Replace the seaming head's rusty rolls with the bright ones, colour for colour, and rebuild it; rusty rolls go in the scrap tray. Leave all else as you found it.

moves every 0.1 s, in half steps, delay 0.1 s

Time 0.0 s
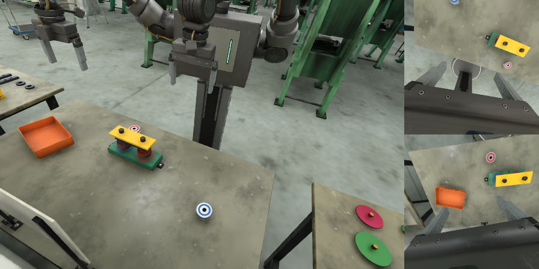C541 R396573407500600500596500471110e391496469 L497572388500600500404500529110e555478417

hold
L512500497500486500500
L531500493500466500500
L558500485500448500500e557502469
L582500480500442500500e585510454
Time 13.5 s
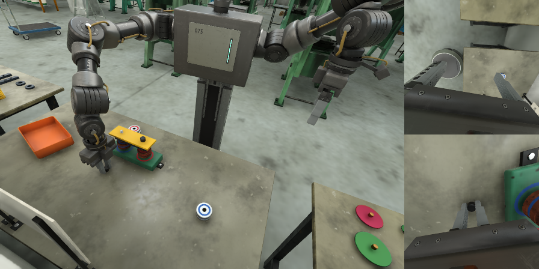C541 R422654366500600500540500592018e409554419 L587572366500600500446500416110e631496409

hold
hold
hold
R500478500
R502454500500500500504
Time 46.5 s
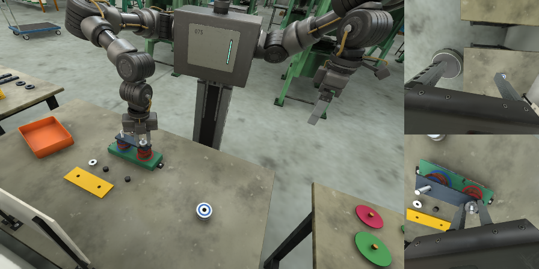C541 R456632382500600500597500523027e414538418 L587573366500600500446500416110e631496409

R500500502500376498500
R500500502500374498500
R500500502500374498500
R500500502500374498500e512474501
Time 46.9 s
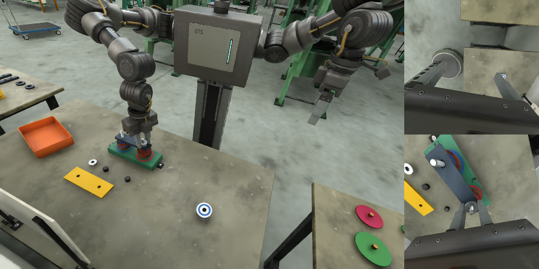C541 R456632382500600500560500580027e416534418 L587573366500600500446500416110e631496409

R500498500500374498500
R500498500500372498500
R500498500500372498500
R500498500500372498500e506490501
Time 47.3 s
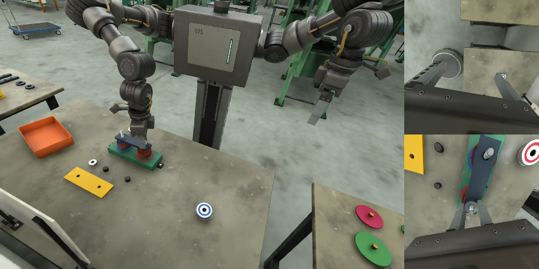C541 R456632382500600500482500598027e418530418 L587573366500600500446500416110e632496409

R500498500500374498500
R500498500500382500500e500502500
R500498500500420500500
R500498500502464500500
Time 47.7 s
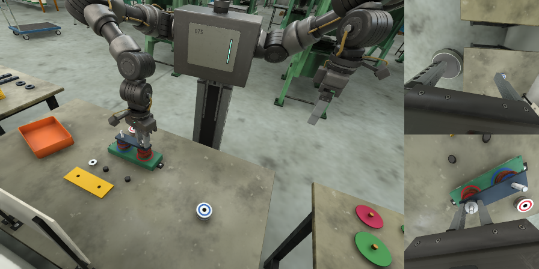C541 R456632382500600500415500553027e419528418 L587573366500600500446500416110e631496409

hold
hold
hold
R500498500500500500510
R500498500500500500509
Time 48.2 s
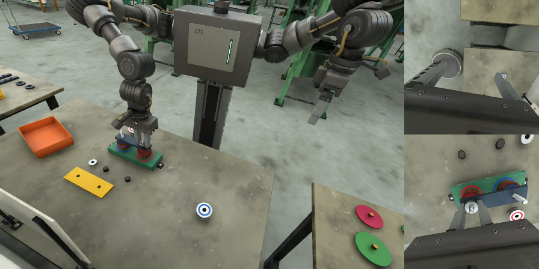C541 R456632382500600500408500539027e419528418 L587572366500600500446500416110e631496409

hold
R500500502502500500500
R501500494
R500502478
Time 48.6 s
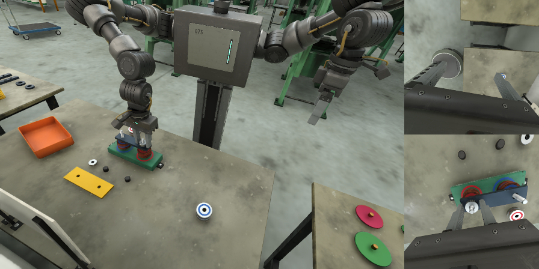C541 R456632382500600500408500539036e419528418 L587572366500600500446500416110e631496409

R503500468
R507500467
R519500470
R532500477
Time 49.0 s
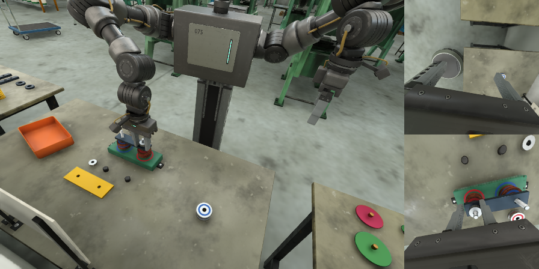C541 R456632377499600501408499539036e422529417 L587572366500600500446500416110e631496409

R539500488
R538500500
R533500513
R525500529
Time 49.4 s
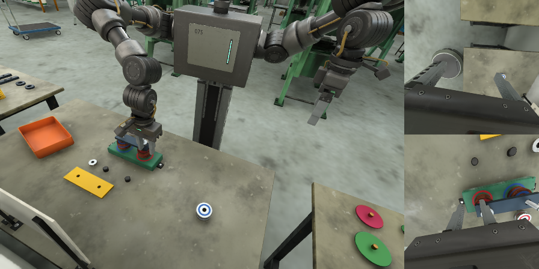C541 R461632374499600500408499539036e427530414 L587573365500600500446500416110e631496409

R519500538
R512500539
R504500539
R495500536
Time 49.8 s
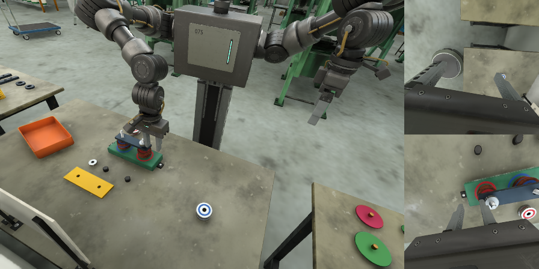C541 R466632379500600500408500539036e427530415 L587573366500600500446500416110e632496409

R481500532
R470500525
R463500513
R462500500
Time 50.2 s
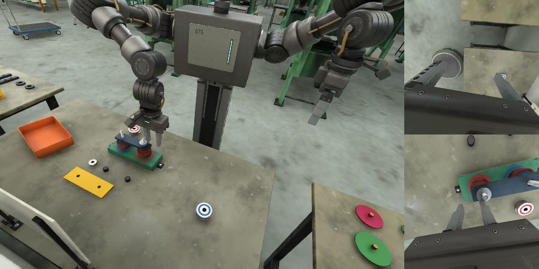C541 R464632385500600500408500539036e422529416 L587573366500600500446500416110e631496409

R467500487
R475500471
R481500462
R486500460
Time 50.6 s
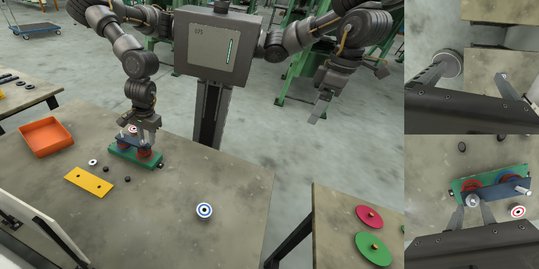C541 R459631385500600501408500539036e419529418 L587572366500600500446500416110e631496409

R493498463
R505498466
R519498470
R532498477
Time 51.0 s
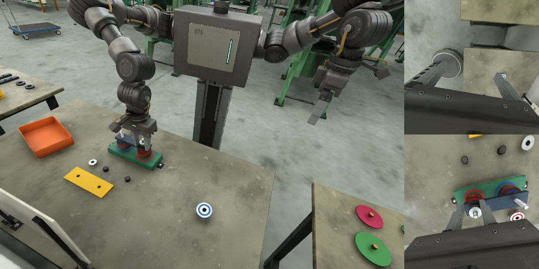C541 R456631377499600501408499540036e421530417 L587572366500600500446500416110e631496409

R539498488
R540498500
R533498513
R523498528
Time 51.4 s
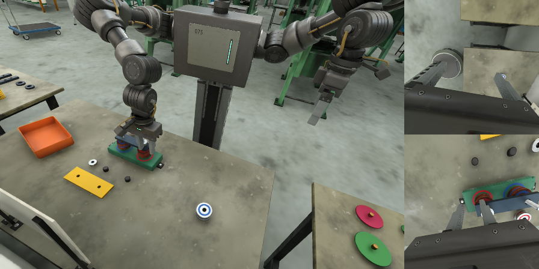C541 R461631374499600500408499539036e426531414 L587573365500600500446500416110e631496409

R517498538
R514500540e493490505
R506500539
R494500538 L498498502
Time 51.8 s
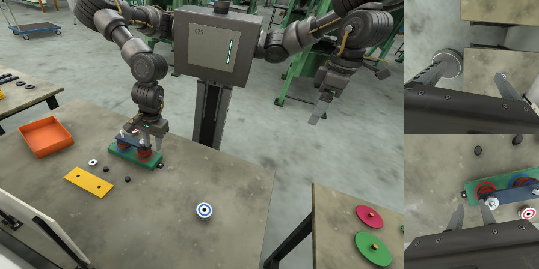C541 R466631379500600500408500539036e426530415 L587573365500600500446500416110e631496409

R481498530
R470498523
R465498513
R462500502 L500500500
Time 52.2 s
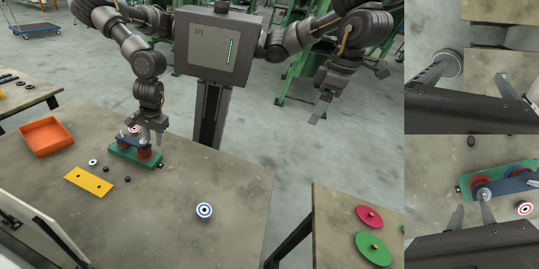C541 R464631385500600500408500539035e422529417 L587572366500600500446500416110e631496409

R465500487
R473500471
R481500462
R485500462
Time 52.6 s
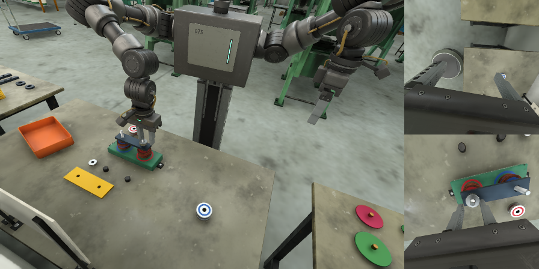C541 R458631384500600501408500539036e419529418 L587572366500600500446500416110e631496409

R493498463
R505498466
R519498470
R530500479 L500500500
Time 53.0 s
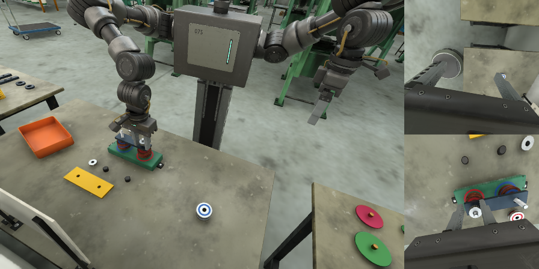C541 R456631377500600501408499539036e421530417 L587572366500600500446500416110e631496409

R529500489
R518500498
hold
hold
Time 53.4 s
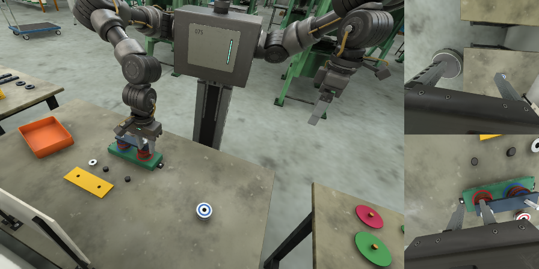C541 R461631374500600501408499539036e425531415 L587573365500600500446500416110e631496409

hold
hold
hold
R514498503
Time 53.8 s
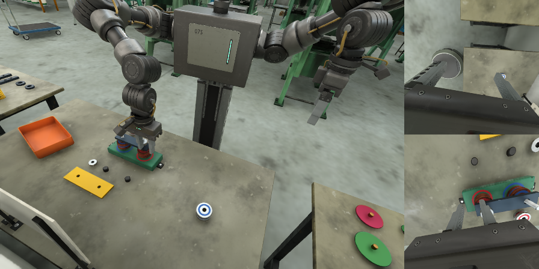C541 R460631374500600500408500539036e425531415 L587573366500600500446500416110e631496409

R523498508
R526500521
R519500532
R513500537e498490504
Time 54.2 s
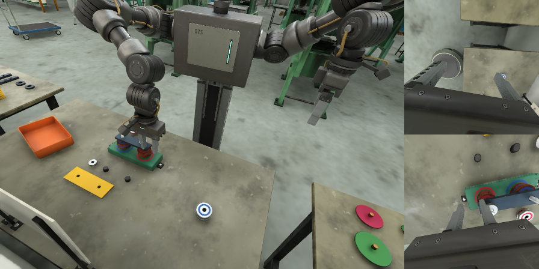C541 R464631375500600500408500539036e427531414 L587573365500600500446500416110e631496409

R509498537
R501498532
R487500531
R474500524
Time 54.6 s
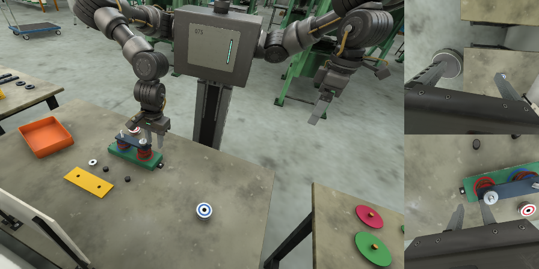C541 R467631382500600500408500539036e425529415 L587573366500600500446500416110e631496409

R466500517
R465498505
R466500495
R467500483
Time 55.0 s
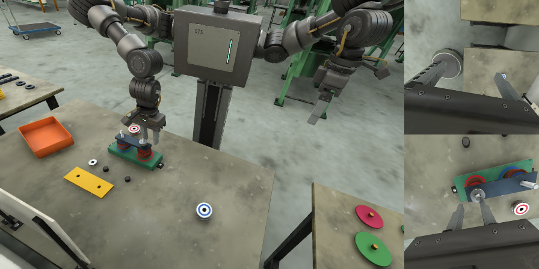C541 R461631386500600501408500539036e420529418 L587572366500600500446500416110e631496409

R472500475500508500500
R482500482500546500500
R491498491500580500500
R498498500500570500500
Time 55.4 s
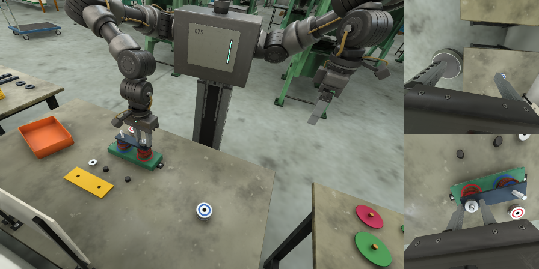C541 R456631382500600501412500548036e417530418 L587573365500600500446500416110e631496409

hold
hold
R500500500500500500464
hold
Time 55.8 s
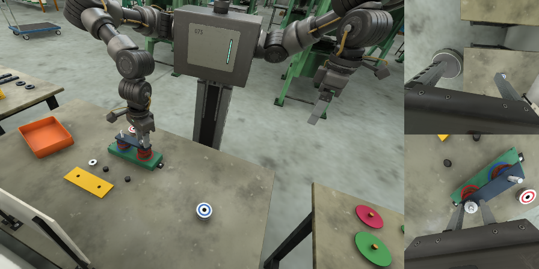C541 R456631382500600501431500573036e416532419 L587572366500600500446500416110e631496409

R500500500
hold
hold
hold
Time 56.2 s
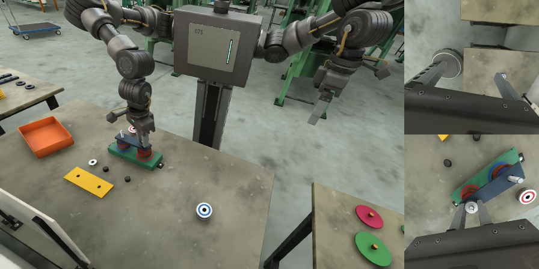C541 R456631382500600501431500573026e416532419 L587572366500600500446500416110e631496409

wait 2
R500500500498456500500e510482501
R500498500498410500500
R500498500500382500500
R500496500500378500500
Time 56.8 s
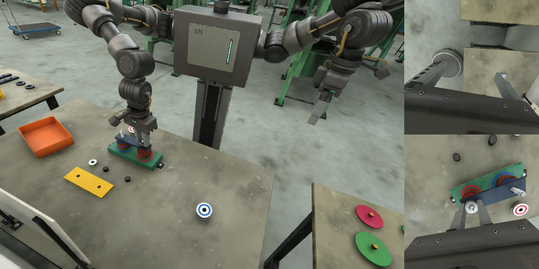C541 R456631382500600500410500543026e417529419 L587573366500600500446500416110e631496409

R500498500500378500500e506490501
R500496502500378500500
R500498502500378500500e496500502
R500496500500376498500
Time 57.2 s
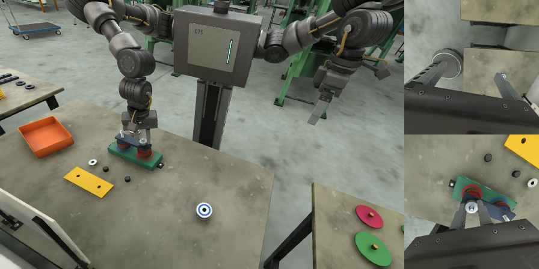C541 R456630382500600501406500465026e419527419 L587572366500600500446500416110e631496409

R500498500500378498500e496500502
R500498500500378500500e500500500
R500500500500378500500
R500500500500384500500e496506500
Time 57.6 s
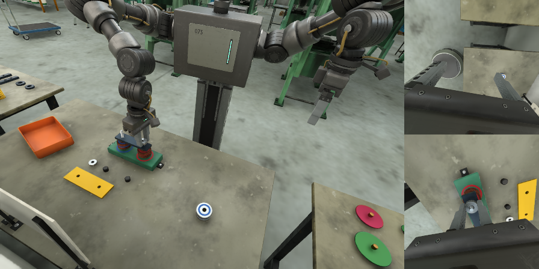C541 R456630382500600500460500408026e419526419 L587573366500600500446500416110e631496409

R500498500500422498500
R500500502500464500500
hold
hold
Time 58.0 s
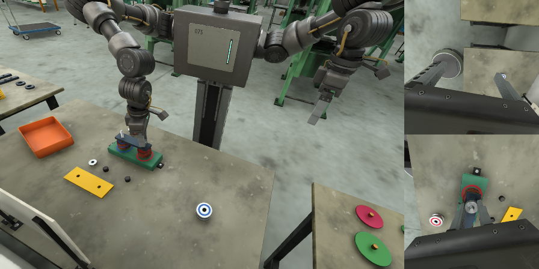C541 R456630382500600501504501400026e419527419 L587572366500600500446500416110e631496409

hold
R500470500
R500446496
R502446482
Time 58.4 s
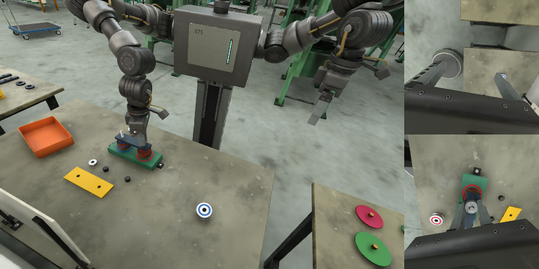C541 R456627382500600500504500400026e419526419 L587573365500600500446500416110e631496409

R506474462
R508512434
R508540412
R511564405
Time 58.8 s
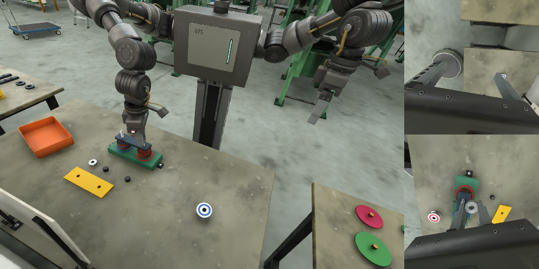C541 R457624374500600501504501400026e423523418 L587572366500600500446500416110e631496409

R511576407e564588456
R510586417e566606458
R507590428498500500500e563616466
R505588448
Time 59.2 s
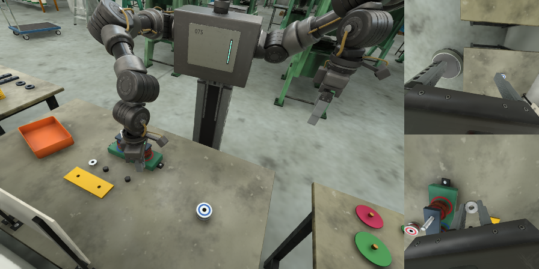C541 R458638356500600501504501400026e436539410 L587572366500600500446500416110e631496409

R503580468
R501560486
R500540496
R500522502
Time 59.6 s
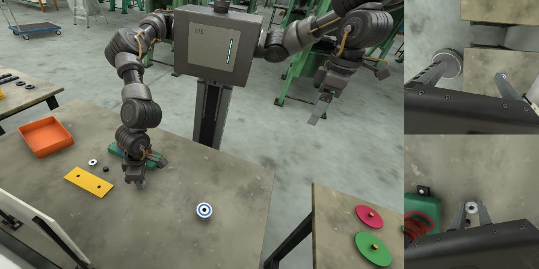C541 R459652350500600501504501400025e445555406 L587573365500600500446500416110e632496409

R498510502500500500519
R500504500
hold
hold
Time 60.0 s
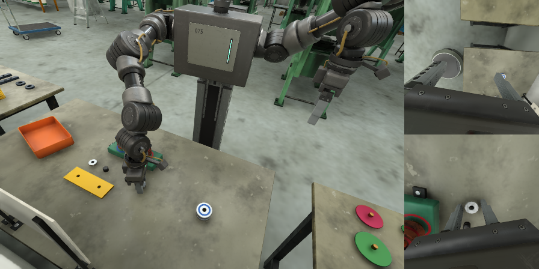C541 R459654351500600501504501400044e446557406 L587573366500600500446500416110e632496409

hold
hold
hold
R498478500
R498452502500502500510
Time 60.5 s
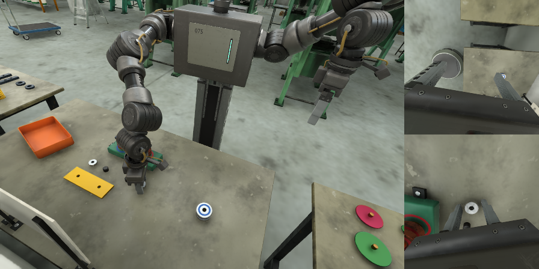C541 R459654351500600501504501400044e446558406 L587572366500600500446500416110e632496409

R495418508498508500500
R492396521498516500500
R482388542500526500500
R474396566502530500500
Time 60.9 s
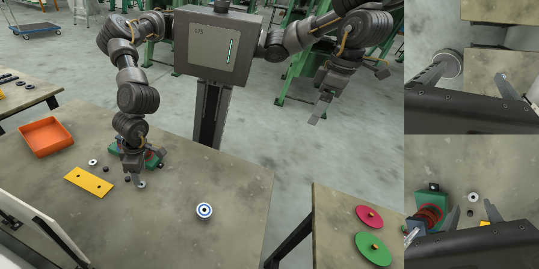C541 R458641352500600500499500400054e440547407 L587573365500600500446500416110e632496409

R464418587502532500500
R456440602500532498500
R453470614500532498500
R453498614502532500500
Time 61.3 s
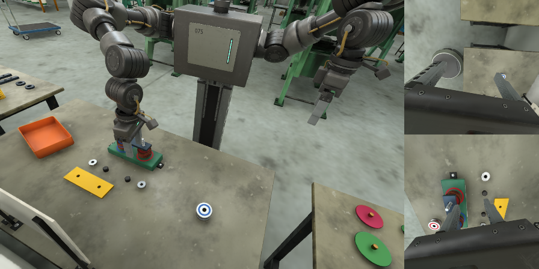C541 R451623369500600499477499403054e421533416 L587573365500600500446500416110e632496409

R461532595502526500500
R474552568502520500500
R486556537502512498500
R495544514
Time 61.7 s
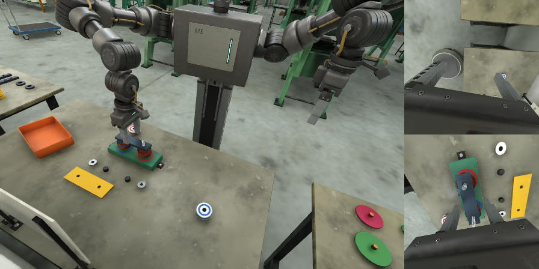C541 R445629386500600499461499408054e405535424 L587572366500600500446500416110e632496409

R498530504
R500520500
R500512500
hold
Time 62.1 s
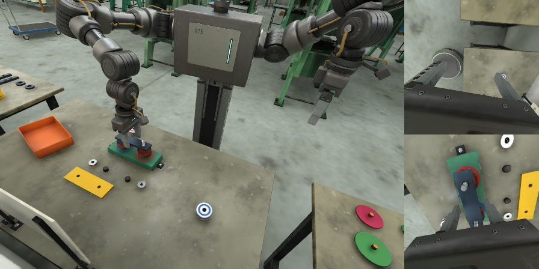C541 R444635387500600500460500408054e403540424 L587572366500600500446500416110e632496409

hold
R502500500500500500460
R502500502500500500460
R500500502500500500460
R500500500500500500461
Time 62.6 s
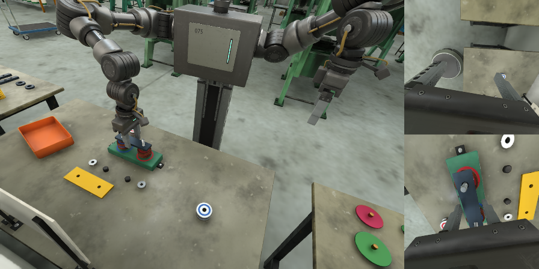C541 R445635387500600500460500408038e403540424 L587572366500600500446500416110e632496409

hold
R500500500
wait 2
R500480500
R500460500
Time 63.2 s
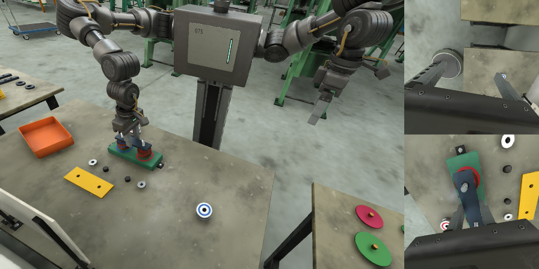C541 R444635387500600500460500408034e403540424 L587573366500600500446500416110e632496409

R500434500e503450512
R504426502
R522436502
R550458505
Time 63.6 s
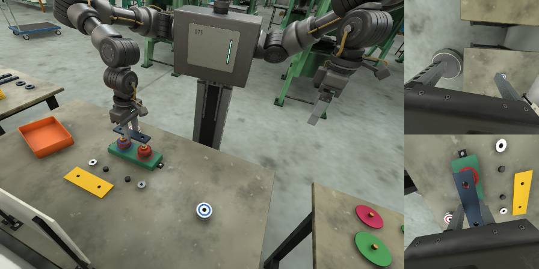C541 R445624387501600500460500408034e403533426 L587573365500600500446500416110e631496409

R584488508
R608510508
R622530509
R621540511
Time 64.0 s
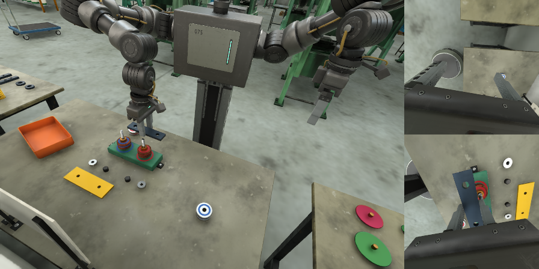C541 R461622388500600500460500408034e412531421 L587572365500600500446500416110e631496409

R615554511
R608566510
R596582509
R580590507
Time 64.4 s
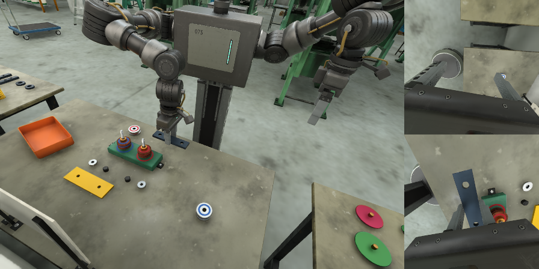C541 R483633390500600500460500408034e429539412 L587572366500600500446500416110e631496409

R554588505e560562480
R528578503
R510558501
R502542502
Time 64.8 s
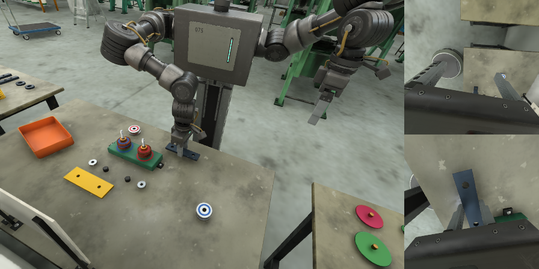C541 R492650390500600500460500408034e441551407 L587573365500600500446500416110e632495409

R498520502
R498510502500500500517
hold
hold
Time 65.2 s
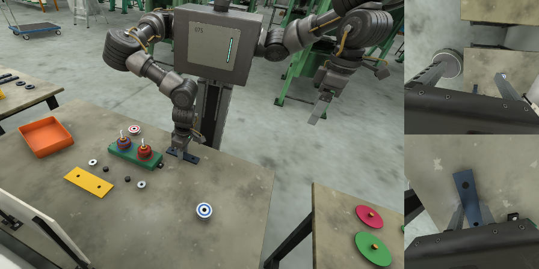C541 R492654391500600500460500408034e442555407 L587572366500600500446500416110e632495408

hold
hold
hold
hold
hold
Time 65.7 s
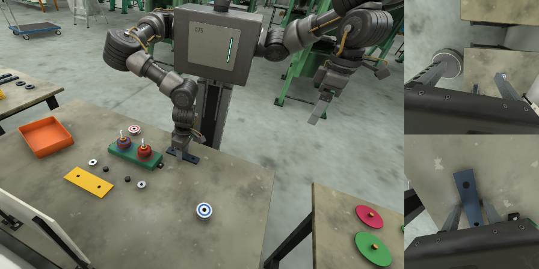C541 R493654391500600500460500408050e442555407 L587573366500600500446500416110e632495408

R498484498
R496464498500500500492
R488434499
R476414502
R452404501
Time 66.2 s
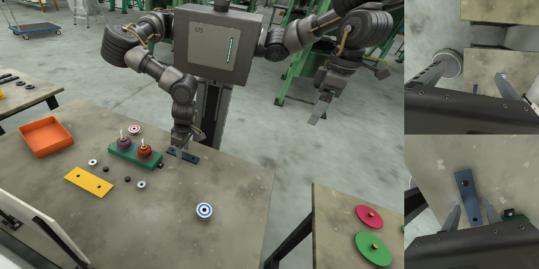C541 R492648390500600500460500408048e440551407 L587573365500600500446500416110e632495408

R428410501
R409424502
R400438501
R392450500
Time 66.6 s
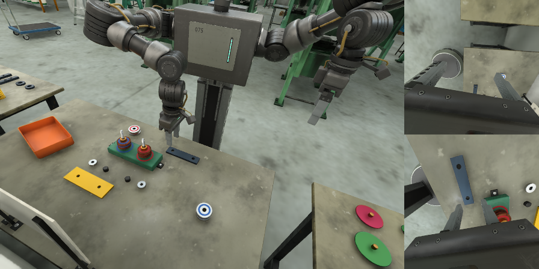C541 R482633391500600500460500408042e428538412 L587573366500600500446500416110e632495408

R385458501
R383468503e421458555
R381476503e432454556
R383486501e434466556
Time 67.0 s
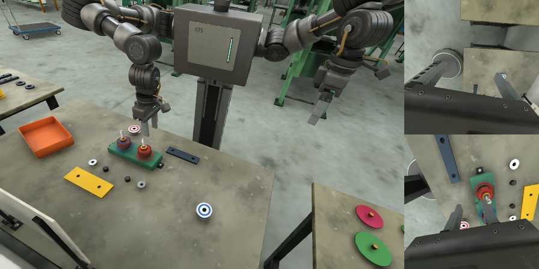C541 R459623391501600500460500408042e410531421 L587573366500600500446500416110e632495408

R392496500
R409508502
R434522500
R464544501500500502500
